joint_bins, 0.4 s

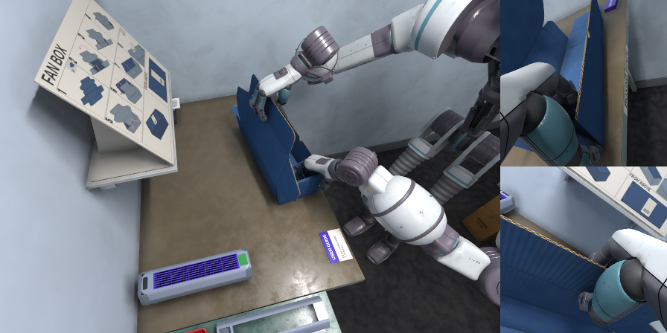R joints 40 46 -4 138 25 -103 46, 591 -348 269, 17 -5 -98, 93 -32 18, 0, tips 19 56 149, 32 71 153, 6 75 154. L joints 60 21 -59 115 49 -74 -6, 512 -152 58, 1 -2 -100, -22 98 -2, 54, tips 22 -23 153, 30 -94 154, 6 -102 154. Torso joints 474. Base. Camera 967 204 846, -29 -54 -79, -86 51 -3

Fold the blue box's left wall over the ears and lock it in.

128 128 128 128 128 128 128 0 128 128 128 128 128 128 128 128 128 131 127 129 120 134 131 119 112 128 128 128 128 128 128 128 128 128 128 128 128 128
